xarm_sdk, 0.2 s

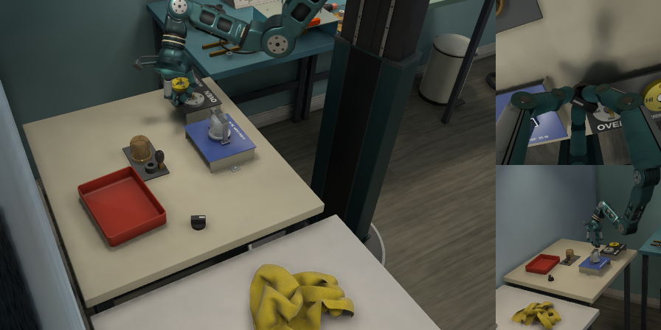R 394 -294 100, -4 -1 -100, -88 -48 4, 12, tips 0 -14 151, 12 7 152, -13 8 151. Base. Camera 1097 646 896, -54 -51 -67, -71 71 4
arm.set_servo_cartesian([394.2, -294.3, 99.6, 177.9, 0.8, -61.4])
arm.set_gripper_position(72)
arm.move_thumb(0.0, -14.4, 151.3)
arm.move_index(12.2, 7.1, 151.8)
arm.move_middle(-13.0, 7.5, 151.3)
base.move(0.0, 0.0, 0.0)

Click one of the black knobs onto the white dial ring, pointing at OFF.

arm.set_servo_cartesian([364.4, -306.2, 110.1, 177.5, 0.5, -81.3])
arm.set_gripper_position(0)
arm.move_thumb(0.0, -1.5, 144.6)
arm.move_index(-5.8, -3.4, 140.7)
arm.move_middle(3.7, -2.8, 141.2)
